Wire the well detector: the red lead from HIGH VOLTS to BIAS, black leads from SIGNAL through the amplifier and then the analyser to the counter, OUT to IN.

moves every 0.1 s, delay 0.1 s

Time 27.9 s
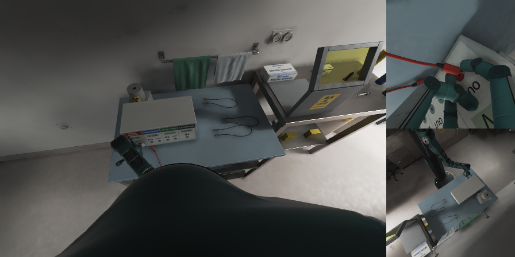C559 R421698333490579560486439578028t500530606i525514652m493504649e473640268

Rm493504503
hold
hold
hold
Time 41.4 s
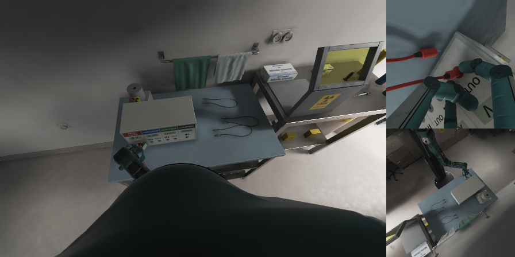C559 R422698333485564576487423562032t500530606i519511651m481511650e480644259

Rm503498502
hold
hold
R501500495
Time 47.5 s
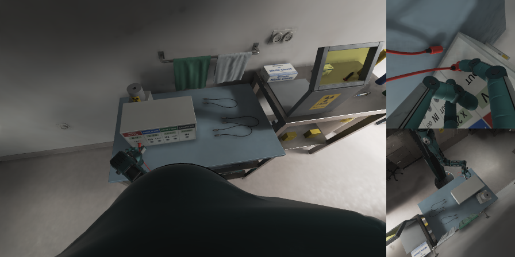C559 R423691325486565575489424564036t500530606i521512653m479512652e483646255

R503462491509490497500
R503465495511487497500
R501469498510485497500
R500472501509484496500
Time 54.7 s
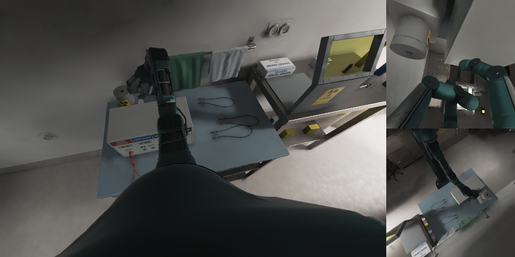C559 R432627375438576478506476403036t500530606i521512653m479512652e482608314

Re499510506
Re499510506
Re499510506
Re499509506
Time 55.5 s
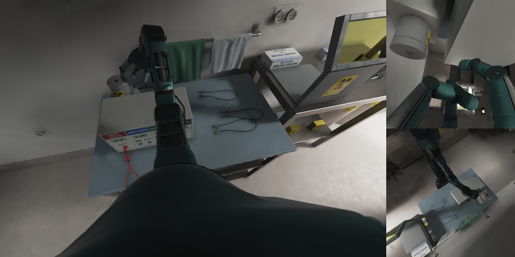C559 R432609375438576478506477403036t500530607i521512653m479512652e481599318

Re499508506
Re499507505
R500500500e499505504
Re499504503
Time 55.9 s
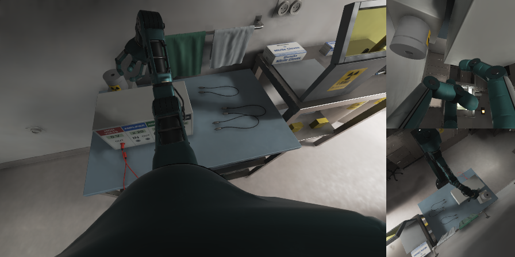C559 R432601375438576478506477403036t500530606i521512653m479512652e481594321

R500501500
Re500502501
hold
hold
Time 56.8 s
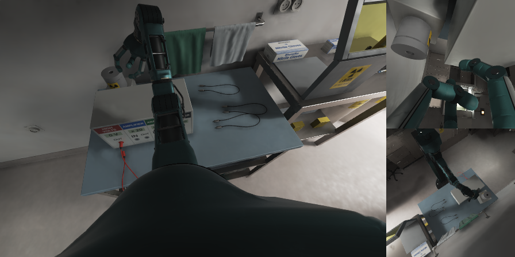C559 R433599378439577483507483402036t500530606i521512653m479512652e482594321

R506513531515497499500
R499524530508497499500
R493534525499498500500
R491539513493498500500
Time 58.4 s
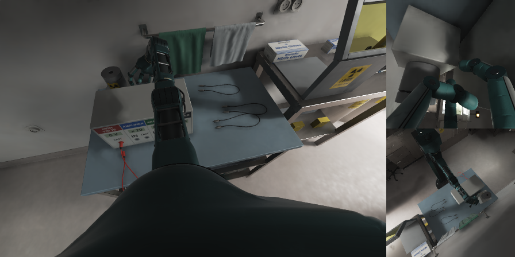C559 R430629389440576474513477404024t500525619i516509653m485509653e481587323

Rt500474527i492495499m508495499
Rt500480516m506497499
Rt500486511
Rt500490507
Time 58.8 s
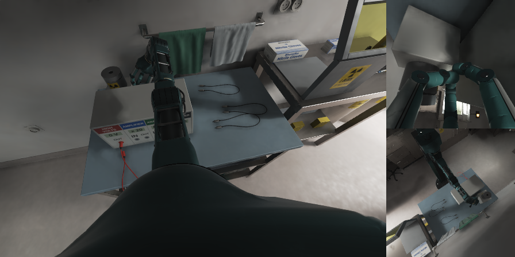C559 R430629389440576474513477404003t500504643i511506654m489506654e481587323

Rt500495502
Rt500496500
Rt500495502
Rt500490509
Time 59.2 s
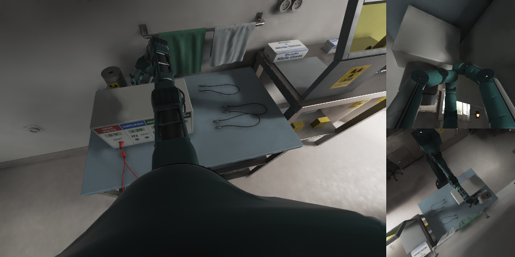C559 R430629389440576474513477404003t500504642i511506654m489506654e481587323

Rt500488511
R500502500
R496512499
R493522497
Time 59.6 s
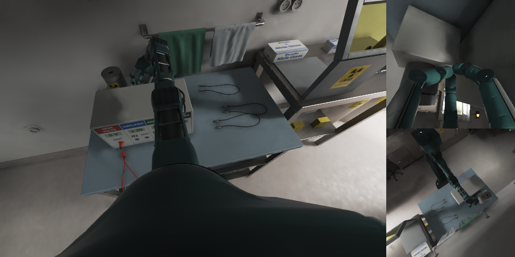C559 R430629389440576474513477404002t500493652i509505653m491505653e481588323

R491524496
R492522497
R494518498
R496514498
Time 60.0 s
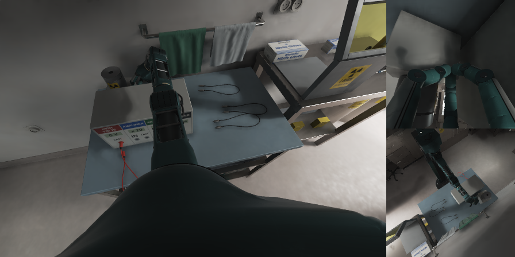C559 R426639388440576474513477404002t500492652i509505653m491505653e479590322

R498507499
R499502500
hold
hold
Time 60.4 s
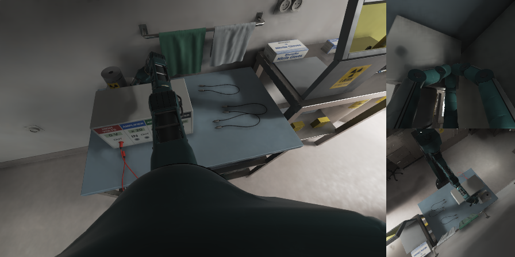C559 R425642387440576474513477404002t500492652i509505653m491505653e479590322

R495500500
R491500499
R488499499
R489500499e494495501
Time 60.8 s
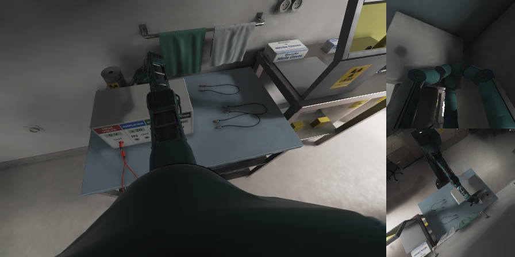C559 R423642387440576474513477404001t500492653i509505653m493504652e477588322

R490501499
Rm498501502
Rm497502502
R491502500m495503503
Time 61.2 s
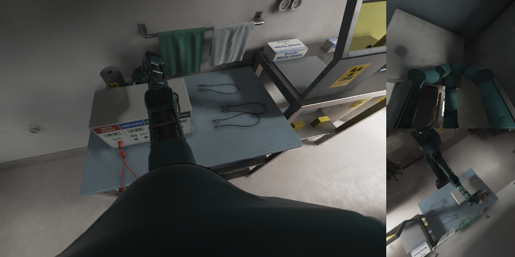C559 R422641387440575474513477404000t500491653i509505653m495503652e476587323

Rm493504503
Rm491505504
Rm489506504
R487502499m488507505
R483502499m486508505
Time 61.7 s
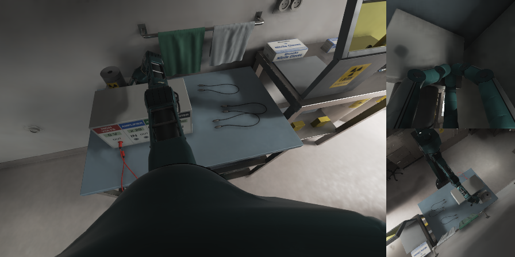C559 R421641387440575474513477404001t500491653i509505653m494503652e476586323

R481502499m485509506
R478502498m483510506
R477502497m481511507
Rm480512508
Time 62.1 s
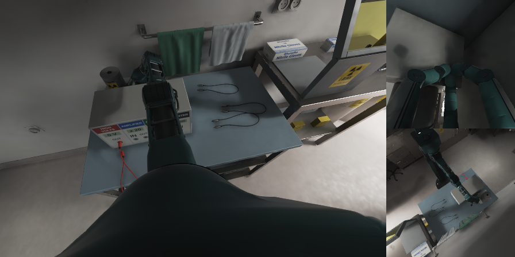C559 R420641387440575474514477404000t500490653i509505653m496502651e473583324

hold
hold
R477502498
R476502498e489482501
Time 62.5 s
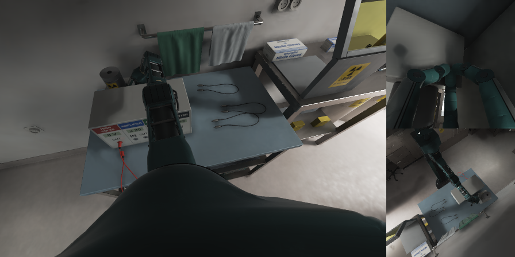C559 R420641387440575474514477404000t500490653i509505653m496502651e473584324

Re489482501
hold
hold
hold
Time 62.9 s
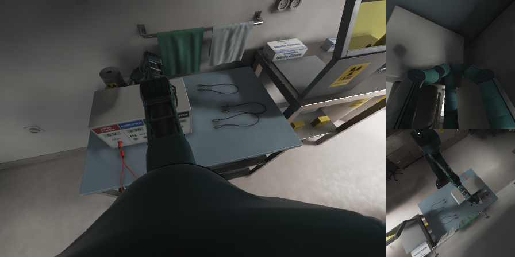C559 R419641387440575473514477404000t500490653i510505653m496502651e473579325

hold
R479502500
R480502500
R481502500
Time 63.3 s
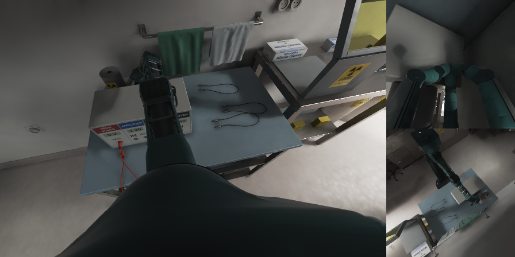C559 R419641387440575473514477404000t500490653i509505653m496502651e473580324

hold
hold
R483502500500502500500m479512508
hold
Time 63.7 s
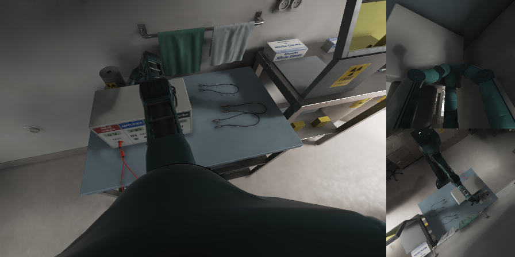C559 R419641387440575473514477404001t500490653i509505653m495503651e473579324

R483502501
Re493504497
R483502500e493510497
R483502500499502500500m479512508
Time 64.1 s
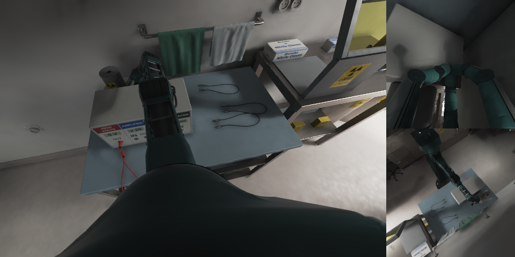C559 R418641387440575474513477404001t500490653i509505653m495503651e473581324

hold
hold
hold
hold
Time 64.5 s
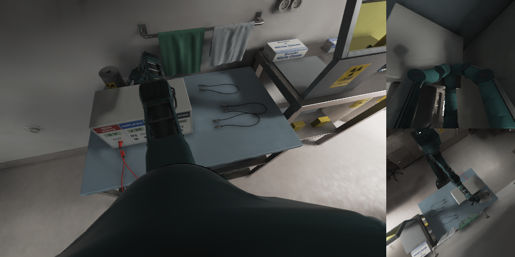C559 R418641387440575474513476404001t500490653i509505653m494503651e473581324

hold
hold
R487501501
hold
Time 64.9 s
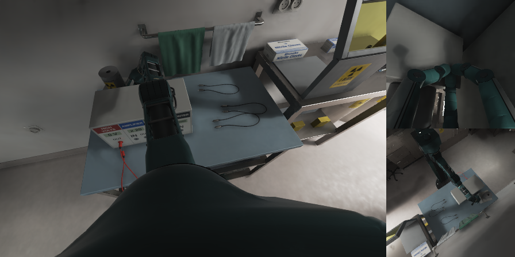C559 R418641387440575474512476404002t500491653i509505653m494504652e473581324

hold
hold
R485501502500503500500e494504496
R483501502500504500500m481511507e492508495
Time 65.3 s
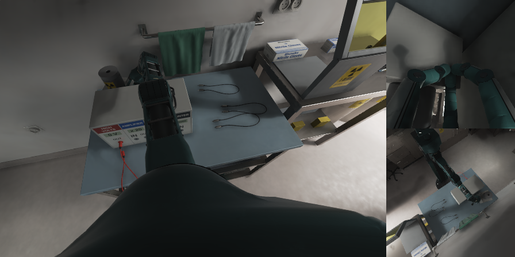C559 R417641387440576474511476404002t500491653i509505653m493504652e473581323

R483501502
Rm481511507
Rm482511507
hold
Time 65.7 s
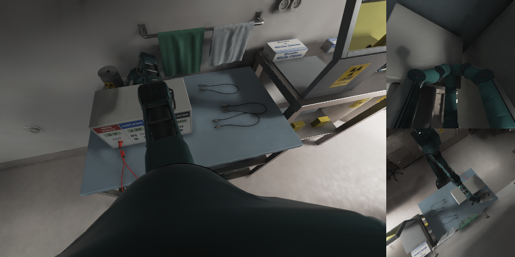C559 R416641387439575475510476403001t500491653i509505653m494504652e472582323

Rm482510507
Rm483510507
hold
hold
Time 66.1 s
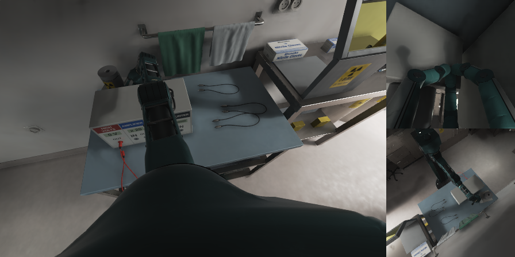C559 R416641387439575475510476403001t500491653i509505653m493504652e472582323

Rm484509507
hold
hold
hold
R486501502500502500500
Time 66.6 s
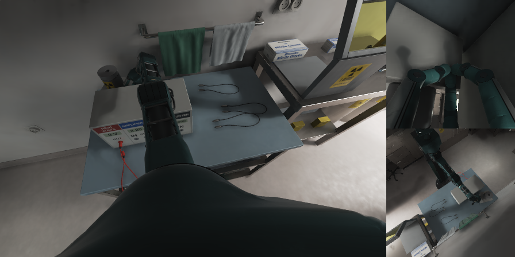C559 R416641387439575475510476403002t500491653i509505653m493504652e472582323

R483500502
R484501502501502501500m485509507e493494499
R485501502m484509507e493493499
Rm483510507e494496499
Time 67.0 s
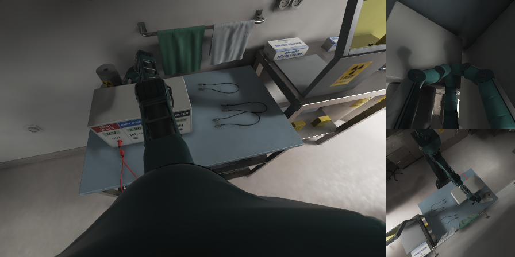C559 R414641387439576476509476403001t500491653i509505653m494503652e470580323

hold
Rm481511507
Rm480512508
hold
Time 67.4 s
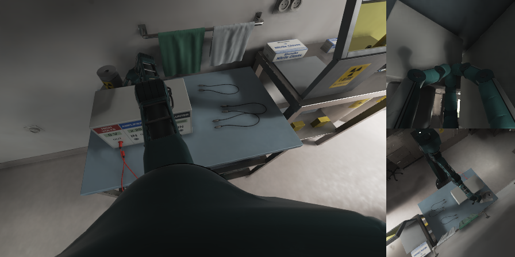C559 R414642387439576476509477403001t500491653i509505653m494504652e471580323

Rm480512507
hold
hold
hold
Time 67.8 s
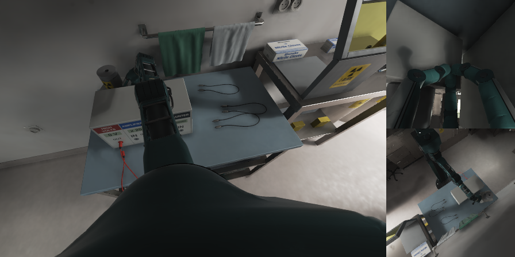C559 R414642387439576476509477403002t500491653i508505653m493504652e471580323

R488500501500502500500m482510507
R486500501m483510507e494502497
R485500501500502500500m484509506e494503496
R484500502500503501500m485509507e494502496
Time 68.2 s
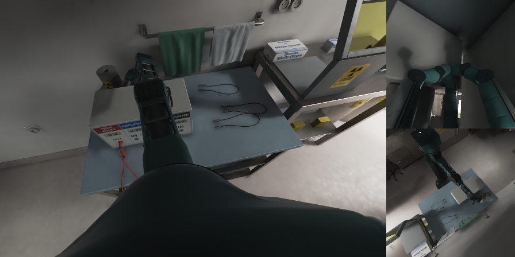C559 R413641387439576477508476403002t500491653i508505652m493504652e470580323

hold
Rm485509507
Rm484509507
Rm483510507
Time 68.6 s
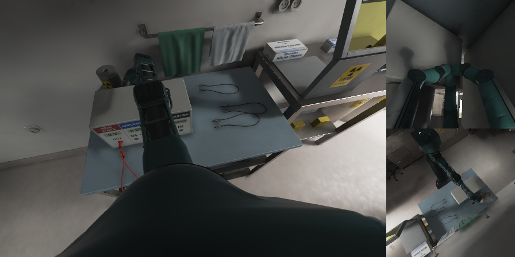C559 R412641387439576477507476403001t500491653i508505653m494504652e469581323

Rm482510507
Rm481511507
hold
Rm480511507
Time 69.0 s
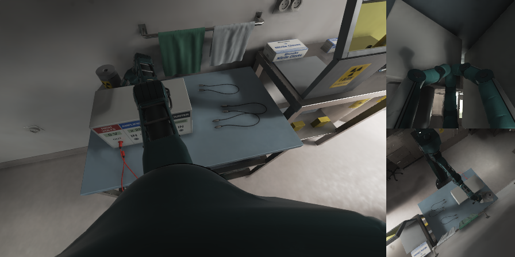C559 R412641387439576477506476403001t500491653i508505652m493504652e470581323

hold
hold
hold
Rm483510506
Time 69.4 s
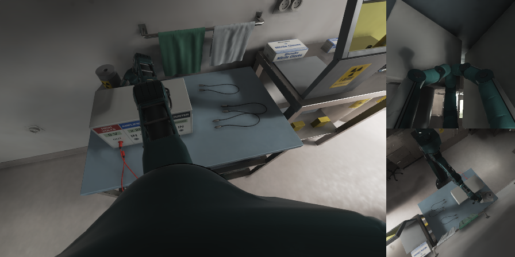C559 R412642387439576477506476403002t500491653i508505652m492505653e470581322

Rm484509506
Rm485509506
Rm486508506
Rm488507506
Rm489506505
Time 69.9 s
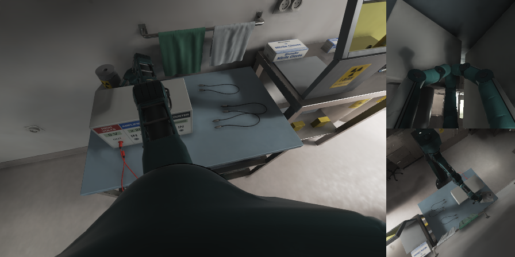C559 R411642387439576477506476403002t500491653i508505652m491505654e470581322

R497500501m490506504e501520496
R503500500m492505503
R508500498m493504502
R510499496m498501500
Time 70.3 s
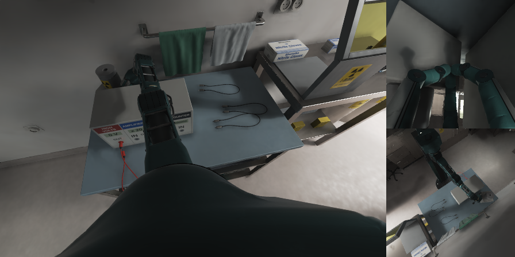C559 R414642386438575478506476403006t500491653i508505652m486508656e473591319

R508499497m505497498
Rm507496497
R501500500
R500501500
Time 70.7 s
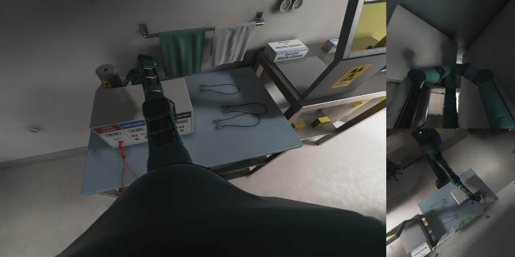C559 R416641385438575478506476403003t500491653i508505652m491505653e474595318

hold
R499499499501500499500
R496498497503500495500
R493498494506500491500
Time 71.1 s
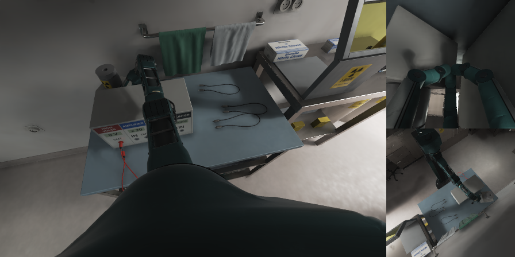C559 R415641385440578480505478403002t500491653i508505652m492505653e472596317

R491498492507500489500
R492497492507501490500
R495497496504501494500
R499499499
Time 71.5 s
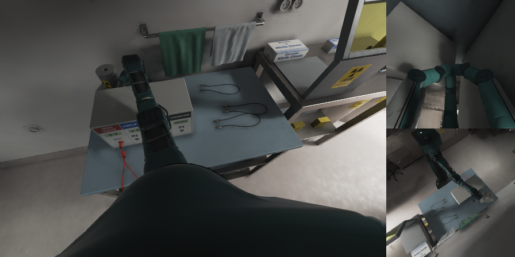C559 R413640382451586488501487401002t500491653i508505652m492505653e468601313

hold
hold
R497500500
R493500501
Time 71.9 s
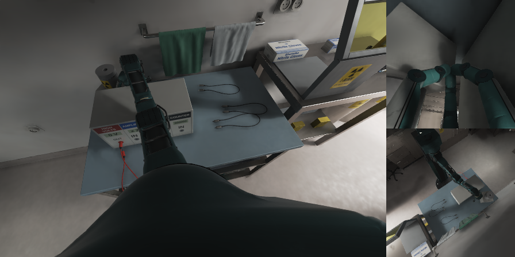C559 R412640382451587488501487401002t500491653i508505652m492505653e467600313

R492500502
R491500503501500500500m501500500
R489500504
R487501505m499501501
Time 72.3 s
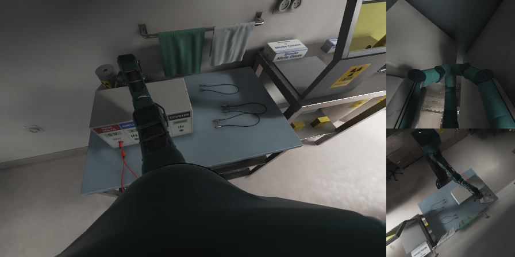C559 R409640383452587487502487401000t500491653i509505653m495503652e465598314

Rm496502502
Rm494504503
R488502505m491505504
Rm489506504
R487501505m487508505
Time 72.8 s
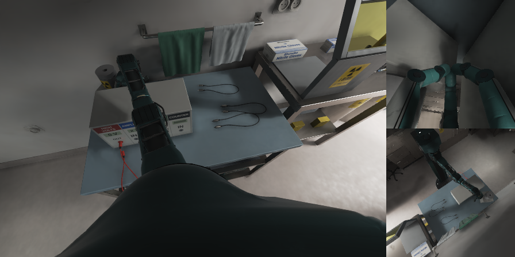C559 R409640383452587487503487401001t500490653i509505653m495503652e464598315

R484501506m485509505
R481501507m483510506
Rm481511507
Rm480512507
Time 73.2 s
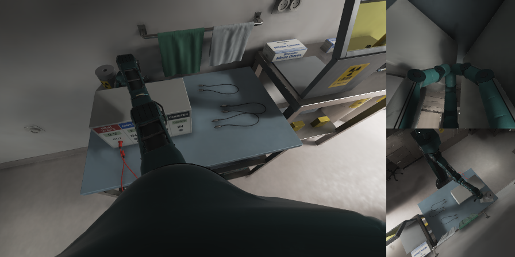C559 R408640384452587487503487401001t500490653i509505653m494503651e463596316

hold
Rm480511507
Rm482510507
Rm484509507
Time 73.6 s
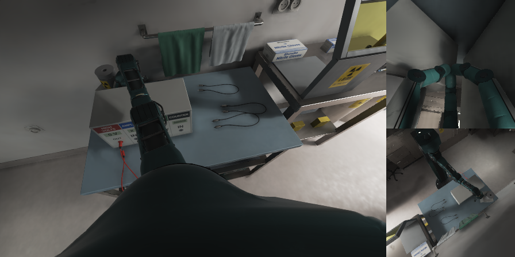C559 R408641384452587487504487401002t500491653i508505652m492505652e463596316

Rm485508506
Rm487507506
Rm489506505
Rm491505504
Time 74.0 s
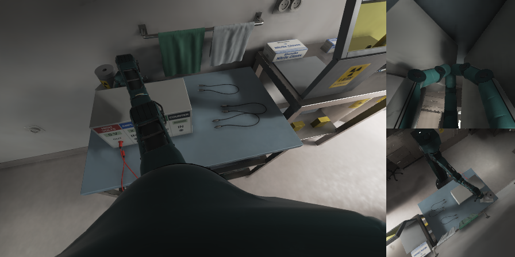C559 R407640384452587487504487401003t500491653i508505652m491505654e463596316

R487500507m493504502
Rm494503501
R488501507m495503500
Rm495503500
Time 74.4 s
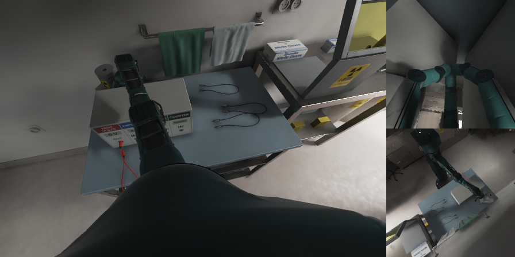C559 R406641384452587487504487401001t500491653i508505652m493504652e463595316

Rm495503501
R491500506m495503503
Rm495503504
Rm497502504
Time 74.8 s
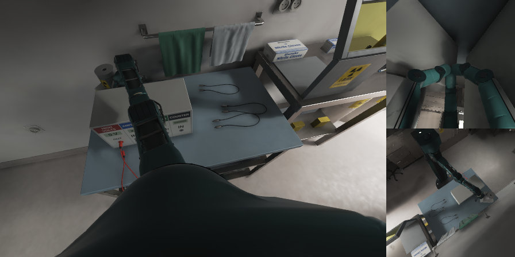C559 R406641384452587487503487401001t500491653i508505652m493504652e463594316

R495500504m498501504
R501499502
R506498500
R511497496m499501499
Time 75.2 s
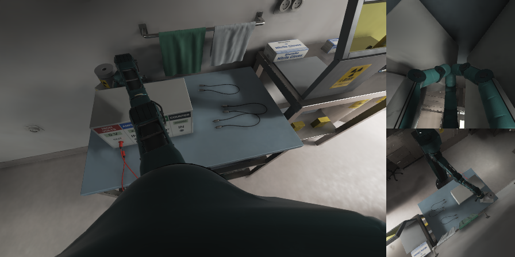C559 R408640383451587488502488401003t500491653i508505652m491505655e465597313

R512497494m501500498
Rm501499498
hold
Rm501499499
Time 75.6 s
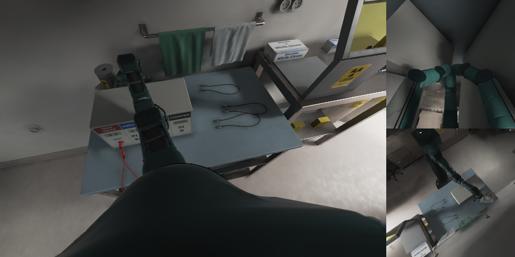C559 R411639382451587488502487401002t500491653i508505652m492505654e467600313

hold
hold
R506481501
R510462503500501500500
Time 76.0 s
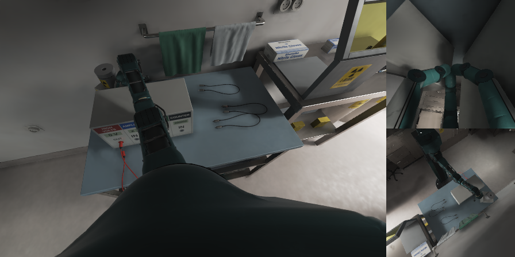C559 R412636382452587488502487401002t500491653i508505652m492505653e467600313

R509454505500505501500
R506455506499511502500
R503460508499515504500
R501466508499517505500
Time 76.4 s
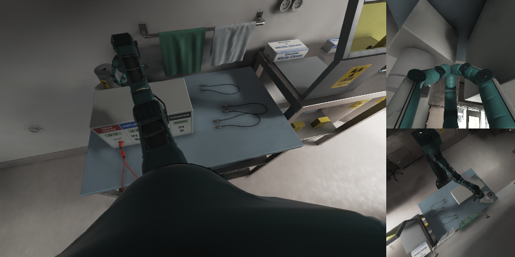C559 R414617385447585495487487402002t500491653i508505652m492505653e467594316

R500469508498518505500
R500471508498517506500
R502474508499517506500
R503476508499518506500
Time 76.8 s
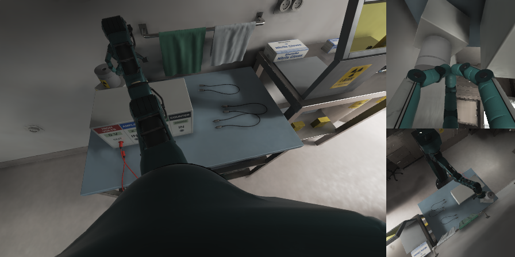C559 R415604389440580508463482409002t500491653i508505652m492505653e466590317

R503477508499517507500
R504478508499517508500
R505480508499517508500
R505482508499516508500
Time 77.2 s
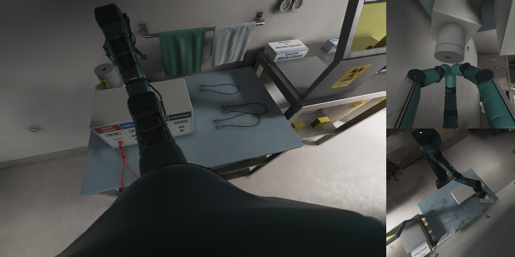C559 R416594393436573524443475422002t500491653i508505652m492505653e465588318

R505483508499516508500
R506484508499517508500
R507485508499517509500
R508487509499516509500
